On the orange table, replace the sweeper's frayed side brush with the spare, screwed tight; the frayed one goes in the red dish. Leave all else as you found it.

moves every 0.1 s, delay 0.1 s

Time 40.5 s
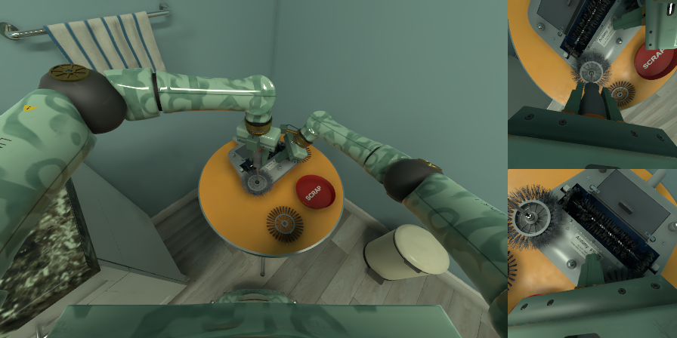C552 R525633367449586503486488598000e580571300 L504603341502600502594499465032e438534310 E500552

L497505501500456500500
L497505501500457500500
L498505500500457501500
L498505500500458501500
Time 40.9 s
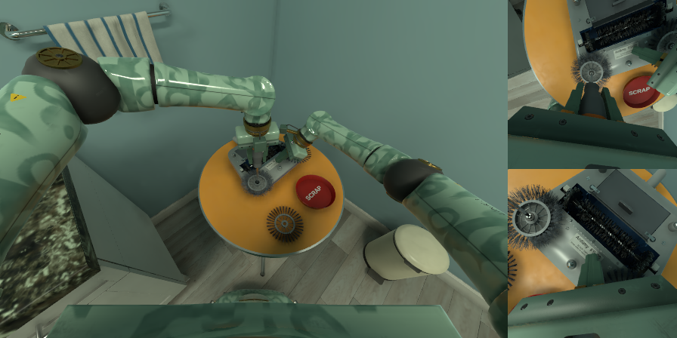C552 R525633367449586503486488598000e580571300 L503603341501600502597498525032e439529310 E500552

L498505500500465501500
L498505500500475500500
L499505500500486500500
hold
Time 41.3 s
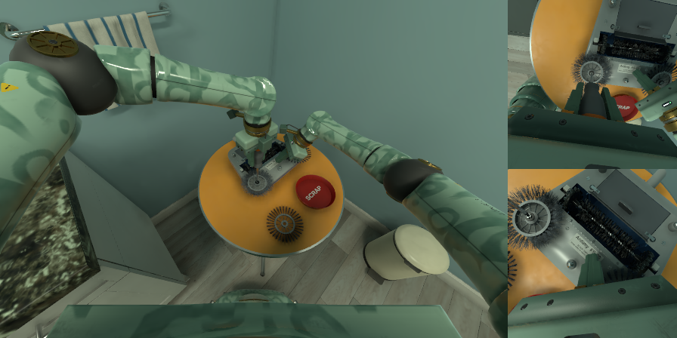C552 R525633367449586503486488598000e580571300 L502603341500600503577498563032e440525309 E500552

hold
L501497502500504501500
R500507500 L501495502499512502500
L502494502499530502500
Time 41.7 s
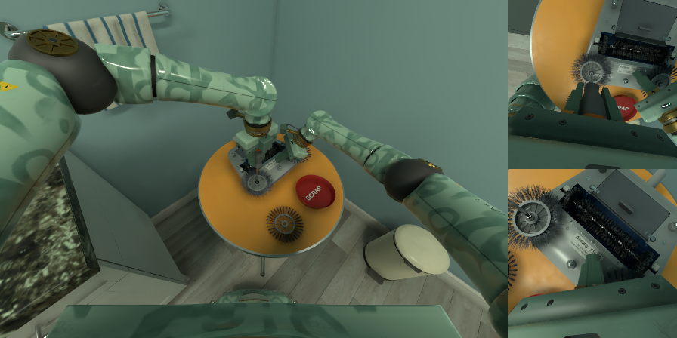C552 R525633367449586503486488598000e580571300 L502602340499600503579499561032e441524309 E500552

L503498501500546501500
L502500501500555500500
L502501501500557499500
L502500500500557499500
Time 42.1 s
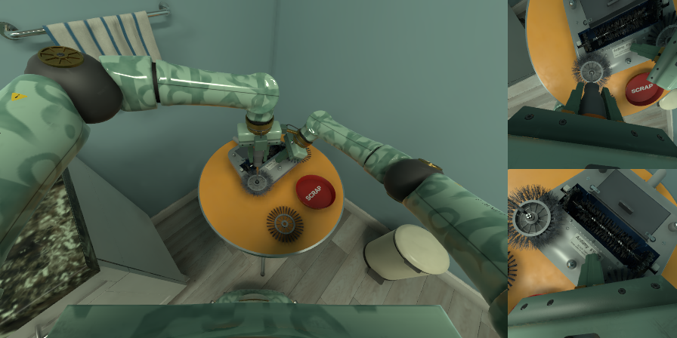C552 R525633367449586503486488598000e580571300 L503601341500600503600500501032e440529309 E500552

L502501500500557500500
L502501500500557500500
L502501499500557500500
L501500499500558500500
